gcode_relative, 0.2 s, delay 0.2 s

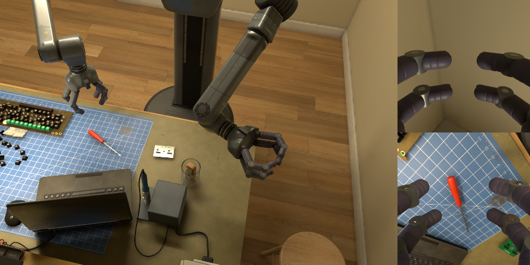R 619 -275 163, -1 0 -100, -75 66 1, 73, tips 22 -52 176, 22 41 176, -22 41 176, -22 -41 176. L 840 443 317, 50 87 1, -87 50 4, 27, tips 22 23 156, 22 -23 156, -22 -23 156, -22 23 156. Camera 1443 279 1188, -61 -9 -79, -20 98 5

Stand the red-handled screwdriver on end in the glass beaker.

T1 G91 G1 X11.2 Y2.0 Z-28.2 A0.2 B-0.1 C4.1 S45.2
T1 M100 (thumb) 0.0 7.2 0.0
T2 G91 G1 X11.4 Y49.7 Z22.1 A-0.2 B-0.4 C0.1 S26.2
